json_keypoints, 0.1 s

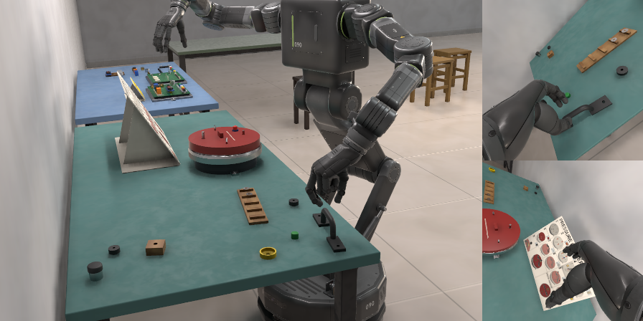R 393 -345 359, 0 0 -100, 94 34 0, 96, tips 15 -12 123, 21 106 124, 4 106 125, -13 107 122, -28 104 102. L 527 542 91, 0 0 -100, -86 51 0, 29, tips 15 -25 124, 24 -68 125, 6 -69 125, -10 -40 66, -22 -39 60. Base. Camera 1365 1342 609, -56 -76 -34, -79 61 -5
{"right": {"points": [393.4, -344.8, 478.6, 339.0, -364.7, 358.6, 448.0, -325.1, 358.7], "thumb": [15.0, -12.1, 123.0], "index": [21.1, 105.7, 124.2], "middle": [4.0, 106.4, 125.3], "ring": [-12.5, 106.8, 121.6], "little": [-28.2, 104.4, 102.2]}, "left": {"points": [527.5, 542.1, 211.0, 506.2, 554.7, 91.0, 548.4, 529.9, 90.9], "thumb": [14.9, -24.7, 124.3], "index": [24.0, -68.4, 125.4], "middle": [6.4, -68.9, 125.3], "ring": [-9.7, -39.9, 65.8], "little": [-21.7, -39.0, 59.8]}, "base": [0.0, 0.0, 0.000]}

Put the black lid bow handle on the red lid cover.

{"right": {"points": [393.4, -344.7, 478.6, 339.1, -364.6, 358.5, 448.1, -324.9, 358.7], "thumb": [14.9, -12.0, 123.1], "index": [21.1, 105.6, 124.2], "middle": [3.9, 106.3, 125.3], "ring": [-12.6, 106.7, 121.6], "little": [-28.2, 104.3, 102.2]}, "left": {"points": [527.5, 542.1, 207.9, 506.0, 554.7, 88.0, 548.5, 530.0, 87.8], "thumb": [15.1, -24.9, 124.3], "index": [24.0, -68.5, 125.4], "middle": [6.4, -69.0, 125.3], "little": [-21.6, -39.1, 59.4]}, "base": [0.2, 0.1, 0.000]}
